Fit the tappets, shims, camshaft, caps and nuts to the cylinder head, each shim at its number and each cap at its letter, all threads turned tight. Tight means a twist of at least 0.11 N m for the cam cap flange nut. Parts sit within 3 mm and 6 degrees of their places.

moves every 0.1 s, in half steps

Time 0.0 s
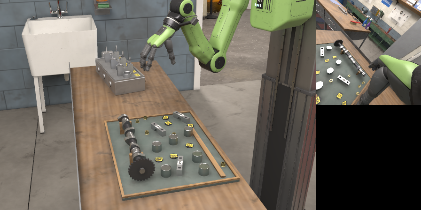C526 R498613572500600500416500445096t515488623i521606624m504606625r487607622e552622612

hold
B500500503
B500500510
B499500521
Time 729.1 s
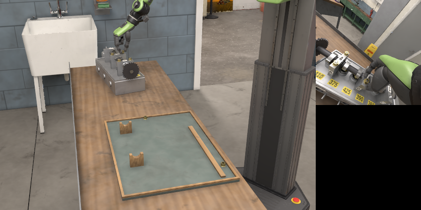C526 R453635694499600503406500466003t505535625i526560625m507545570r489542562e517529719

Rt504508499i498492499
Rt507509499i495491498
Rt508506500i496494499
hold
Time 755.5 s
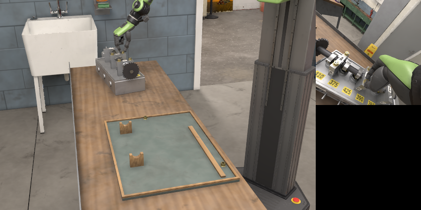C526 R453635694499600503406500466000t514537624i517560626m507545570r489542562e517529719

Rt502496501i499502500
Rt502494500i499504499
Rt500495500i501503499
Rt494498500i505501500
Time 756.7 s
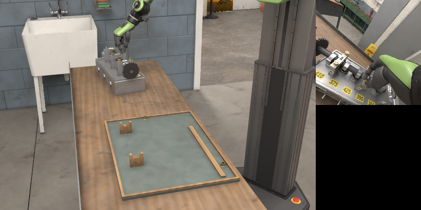C526 R454635694499600503406500466000t506540624i524555625m507545570r489542562e517529719

Rt508504499
Rt508505498i497495498
Rt509505498i496495498
Rt509506497i496495497
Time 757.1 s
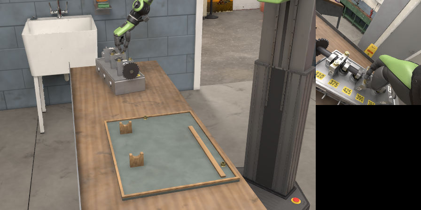C526 R454635694499600503406500466000t508539624i522557626m507545570r489542562e517529719

Rt509506498i496493497
hold
Rt507507498
Rt503497500i499501500
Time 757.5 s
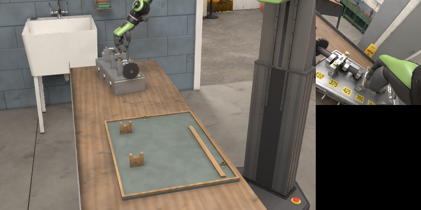C526 R453635694499600503406500466000t514537624i516559626m507545570r489542562e517529719

Rt502494500i499504500
Rt501494500i500504500
Rt496496500i503502499
Rt491501500i508499500
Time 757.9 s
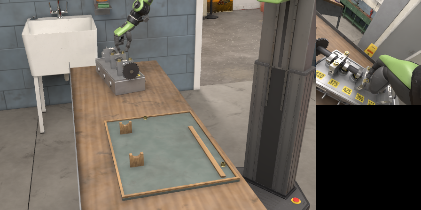C526 R454635694499600503406500466008t516532624i516563625m507545570r489542562e517529719

Rt488504500i511496500
Rt491507500i509494500
Rt497507500i503493499
Rt504508499i498492498
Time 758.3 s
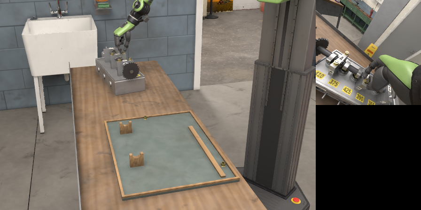C526 R454635694499600503406500466001t504536624i527559625m507545570r489542562e517529719

Rt507509499i495491498
Rt507505500i496494499
Rt507504500i497495499
Rt507504499i497496498
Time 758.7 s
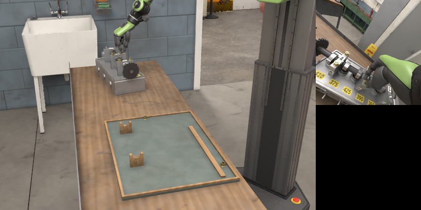C526 R454635694499600503406500466000t507540625i523555625m507545570r489542562e517529719

Rt508505498i497496498
Rt508505498i496496498
Rt508506498
Rt508506498i496494498
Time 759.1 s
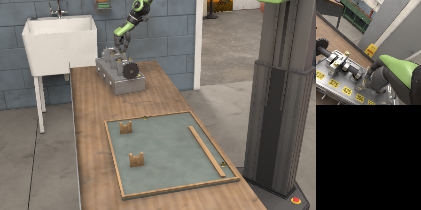C526 R454635694499600503406500466000t510538624i520558626m507545570r489542562e517529719

Rt508507497i497493497
hold
Rt504498500i499500499
Rt502494501i499503500
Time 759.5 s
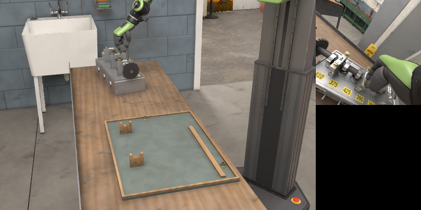C526 R453634694499600503406500466000t515538623i516559625m507545570r489542562e517529719

Rt501493501i499505500
Rt498495500i501504500
Rt493499500i506501500
Rt489503500i510497500
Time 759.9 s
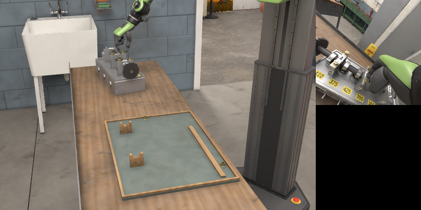C526 R454635694499600503406500466008t514532624i517564625m507545570r489542562e517529719

Rt489505500i511495500
Rt494506500i506494500
Rt501508499i500493499
Rt507509499i496491498
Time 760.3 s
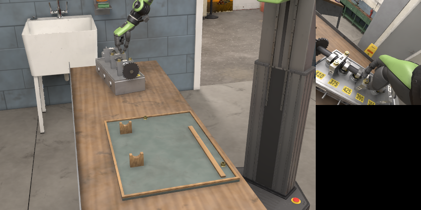C526 R454635694499600503406500466000t504538624i527557625m507545570r489542562e517529719

Rt507509499i495491498
Rt507504500i496495499
Rt507504499
Rt508504499i497496498
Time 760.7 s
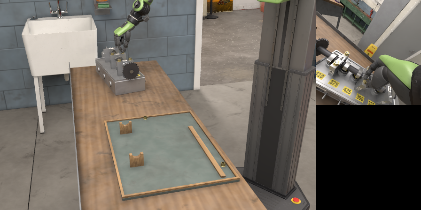C526 R454635694499600503406500466000t507540624i523555626m507545570r489542562e517529719

Rt508505498i497495497
Rt508505498i496495497
Rt508506498
Rt508506498i496494498
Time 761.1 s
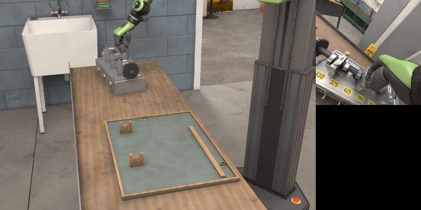C526 R454634694499600503406500466000t511538624i519557625m507545570r489542562e517529719

Rt507506498i498494498
hold
Rt501492501i499506501
Rt500490501i498509501
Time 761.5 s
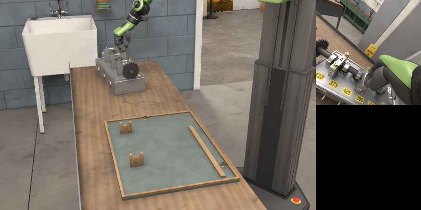C526 R453634694499600503406500466000t517541623i516555624m507545570r489542562e517528719

Rt498490501i499509501
Rt494495501i504506501
Rt490501500i509499500
Rt488505500i511495500
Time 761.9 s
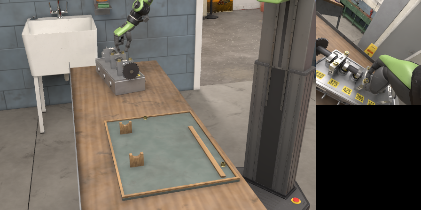C526 R453635694499600503406500466007t511532624i520563625m507545570r489542562e517529719

Rt492506500i508494500
Rt498507500i502493499
Rt505509499i497492498
Rt508509499i495491498
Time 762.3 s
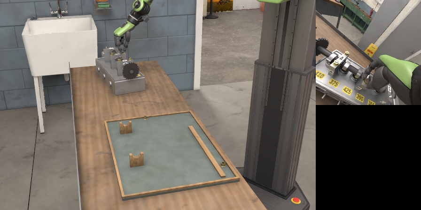C526 R454635694499600503406500466000t505540624i526556625m507545570r489542562e517529719

Rt508505500i496494499
Rt507504499
Ri497496498
Rt508504498i497495497
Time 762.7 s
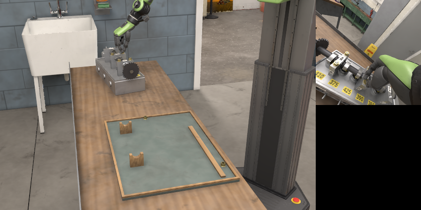C526 R454635694499600503406500466000t508540624i523555626m507545570r489542562e517529719

Rt508504498i496495497
Rt509505498i496495497
Ri496495498
Rt507504499
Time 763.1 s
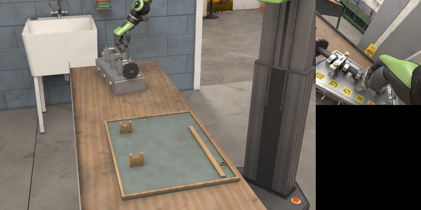C526 R453634694499600503406500466000t513542623i519555624m507545570r489542562e517528719

Rt505502499
Rt502493501i498505501
Rt502490502i498508501
Rt501489502i498509501
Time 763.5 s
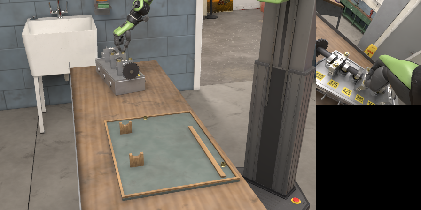C526 R453634694499600503406500466000t516541622i516558625m507545570r489542562e517528719

Rt498490502i502505500
Rt492492502i507501500
Rt489499501i511497500
Rt489504500i510495500
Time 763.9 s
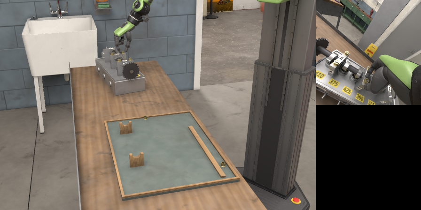C526 R454635694499600503406500466006t509533624i522563625m507545570r489542562e517529719

Rt495507500i504494500
Rt502508499i498492499
Rt507510499i495490498
Rt509506499i496493498
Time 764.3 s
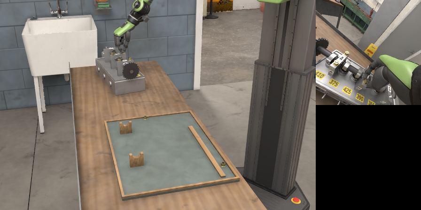C526 R454635694499600503406500466000t505540624i525556625m507545570r489542562e517529719

hold
Ri497496498
Rt507504499i497496498
Rt507504498i497496498
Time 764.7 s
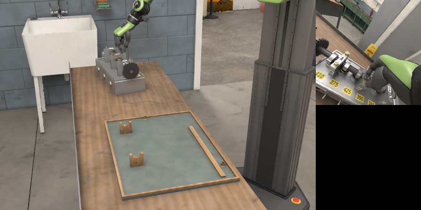C526 R454635694499600503406500466000t509540624i522555625m507545570r489542562e517529719

Rt507505498i496496498
Rt507505498
Ri497496499
Rt505502499
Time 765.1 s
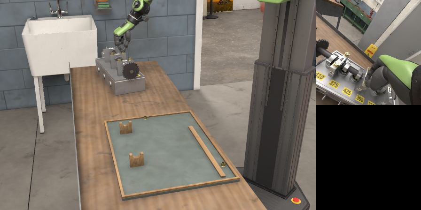C526 R453634693499600503406500466000t514542623i518554624m507545570r489542562e517528719

Rt502494501i497505501
Rt502491501i498508501
Rt502490501i498510501
Rt499491501i500509501
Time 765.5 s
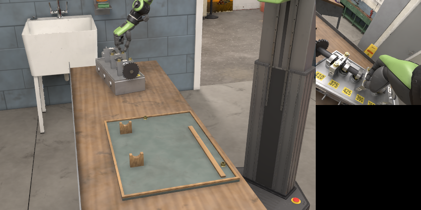C526 R454634694499600503406500466000t516535623i516556624m507545570r489542562e517529719

Rt494497501i505507502
Rt489502500i509499500
Rt488505500i510495500
Rt492506500i506494500
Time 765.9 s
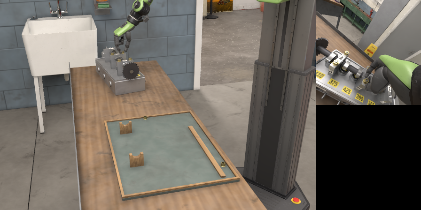C526 R454635694499600503406500466004t507534624i524561625m507545570r489542562e517529719

Rt500507500i501493499
Rt506509499i497491498
Rt508509499i496491498
Rt507505500i496495499
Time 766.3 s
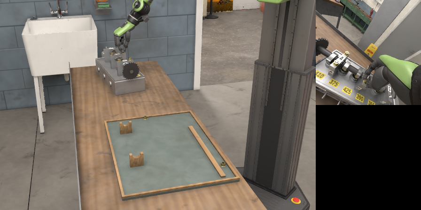C526 R454635694499600503406500466000t507540624i525554625m507545570r489542562e517529719

hold
Rt507504499i497496498
Rt508504498i497496498
Rt509504498i497496498
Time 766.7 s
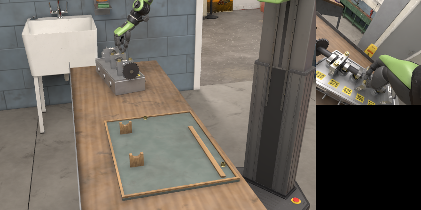C526 R454634694499600503406500466000t508540624i522554625m507545570r489542562e517529719

Ri496497498
Rt506505498i496497498
Rt505503498
Rt504502499
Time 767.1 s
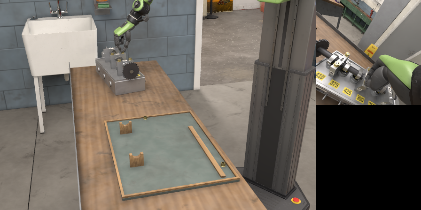C526 R454634693499600503406500466000t515542623i517556624m507545570r489542562e517528719

Rt501493501i499505501
Rt500490502i499508501
hold
Rt495493501i503505501
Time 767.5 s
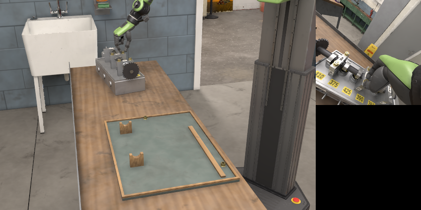C526 R454635694499600503406500466005t517534624i516562625m507545570r489542562e517529719

Rt491499500i508500500
Rt488504500i511496500
Rt490506500i508494500
Rt497507500i503493500
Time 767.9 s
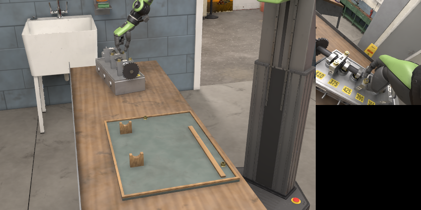C526 R454635694499600503406500466004t507534624i525561625m507545570r489542562e517529719

Rt504508499i498492498
Rt507509499i495491498
Rt508505499i496494498
hold
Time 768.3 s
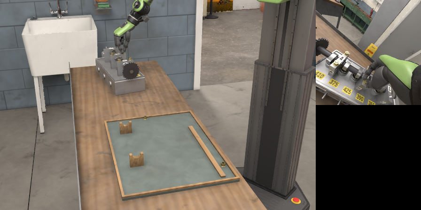C526 R454635694499600503406500466000t507540624i524555625m507545570r489542562e517529719

Ri497496498
Rt507504499i497496498
Rt507504498i496496498
Rt507505498i496495498
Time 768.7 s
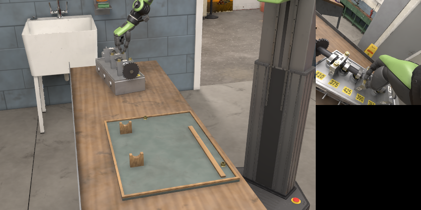C526 R454635694499600503406500466000t510539624i521556625m507545570r489542562e517529719

Rt507506498i496495498
Rt506505498
hold
Rt501493501i498505501
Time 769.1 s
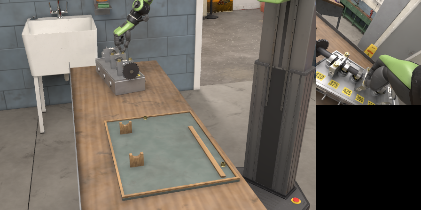C526 R453634694499600503406500466000t515542623i517554624m507545570r489542562e517528719

Rt501491501i498508501
Rt501490501i498510501
Rt498493501i501509501
Rt493498501i506506502
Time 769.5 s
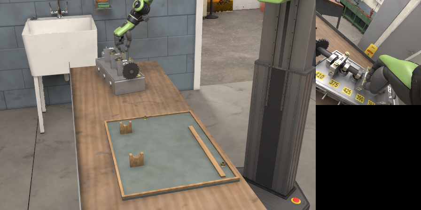C526 R454634694499600503406500466004t516533624i516559624m507545570r489542562e517529719

Rt489502500i510502501
Rt489505500i510496500
Rt494507500i505494500
Rt501508500i499492499
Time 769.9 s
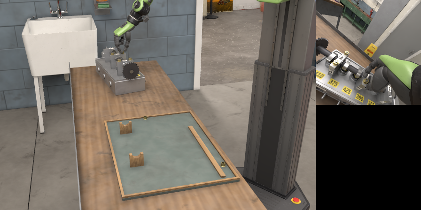C526 R454635694499600503406500466001t504536624i527559625m507545570r489542562e517529719

Rt506509499i495491498
Rt507508499i495491498
Rt507504500i497495499
Rt507504499
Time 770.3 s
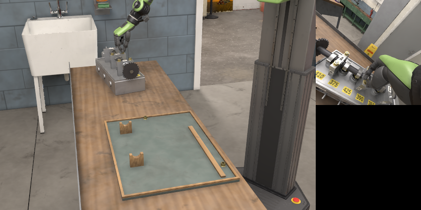C526 R454635694499600503406500466000t507540624i523554625m507545570r489542562e517529719

Rt508504499i498497498
Rt508504498i497497498
Rt508504498i496496498
Rt508504498i496497498
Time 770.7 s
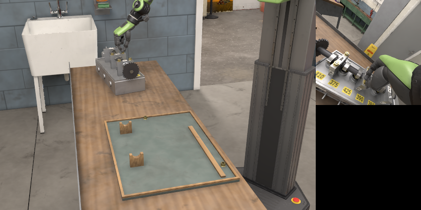C526 R454634694499600503406500466000t512542623i521554625m507545570r489542562e517528719

Ri496496499
Rt505502499
Ri499496499
Rt502492501i499506500
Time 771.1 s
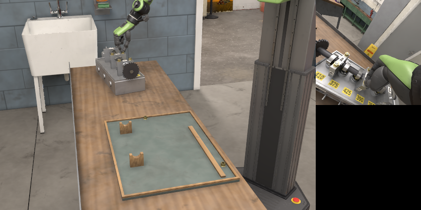C526 R453634693499600503406500466000t516542623i516555625m507545570r489542562e517528719

Rt501490501i499509500
Rt499490502
Rt494494501i504505501
Rt490500501i509499501
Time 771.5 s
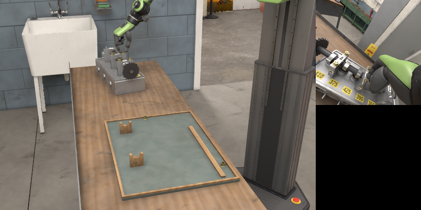C526 R454635694499600503406500466006t516533624i516563625m507545570r489542562e517529719

Rt488504500i511495500
Rt492506500i508494500
Rt498507499i501493499
Rt505509499i497492498
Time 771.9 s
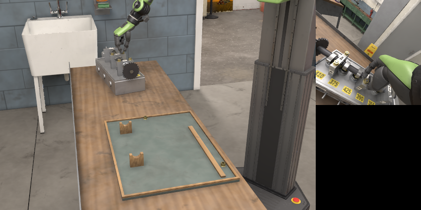C526 R454635694499600503406500466001t504536624i527558625m507545570r489542562e517529719

Rt507509499i495491498
Rt507505500i496494499
hold
Rt507504499i497496498
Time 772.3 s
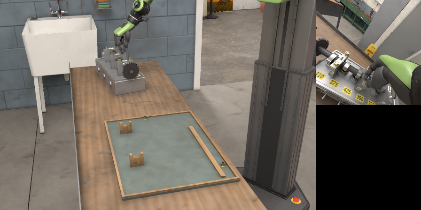C526 R454635694499600503406500466000t508540624i523555626m507545570r489542562e517529719

Rt507504498
Rt507504498i496496497
Rt507504498
Rt506502499i496497499
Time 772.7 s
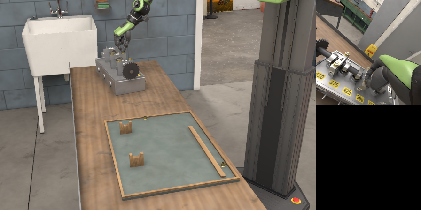C526 R454634694499600503406500466000t513543623i519554624m507545570r489542562e517528719

hold
Rt505502499
Rt502493501i498506501
Rt502490501i498509501
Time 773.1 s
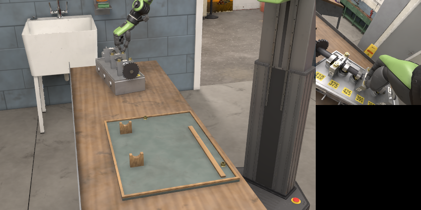C526 R453634693499600503406500466000t515541623i517554624m507545570r489542562e517528719

Rt501490501i498510501
Rt497493501i501508501
Rt492499501i507502501
Rt489503500i511497500
